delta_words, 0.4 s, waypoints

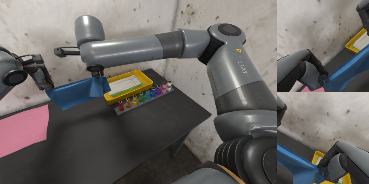R -194 272 409, -6 100 1, -37 -3 93, 0, tips 13 39 121, 23 47 124, 6 54 123, -13 47 121. L -362 279 339, 2 100 4, 38 3 -93, 0, tips 17 -36 123, 24 -49 125, 6 -44 123, -13 -48 121. Base. Camera 1312, 0 68 74, 100 0 0

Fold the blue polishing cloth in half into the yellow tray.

R right 50 away 56 ccw 3t507525488i499482490m500494497r499501500 L right 54 down 1 away 47 ccw 3t504469485i498519490m500507496r500500500 B500500500
